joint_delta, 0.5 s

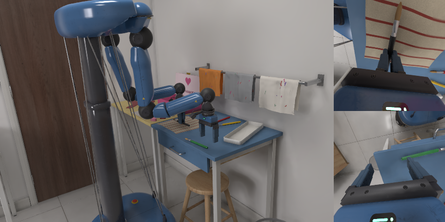R joints 40 -6 115 0 -109 -40, 317 -417 882, 0 0 -100, 0 100 0, 94. L joints -35 8 92 0 -99 -55, 416 -18 841, 1 -1 -100, 100 1 1, 13. Torso joints 737. Base. Camera -519 -1444 1431, 48 83 -29, 85 -52 -7

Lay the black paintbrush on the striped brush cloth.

L566464538498493429497 B500500500
